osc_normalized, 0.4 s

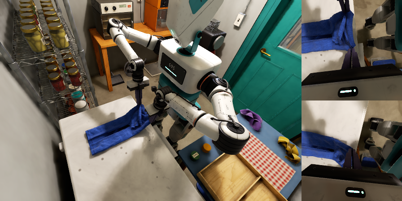R 315 -57 960, 5 20 -98, -100 2 -5, 4. L 318 101 960, 4 -17 -98, -100 1 -5, 4. Base. Camera 634 464 1646, -42 -53 -73, -83 54 9

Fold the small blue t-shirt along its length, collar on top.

[-0.032, -0.001, 0.245, 0.006, 0.043, 0.000, 1.00, -0.033, 0.000, 0.245, -0.010, 0.034, 0.001, 0.91, 0.000, 0.000, 0.000]
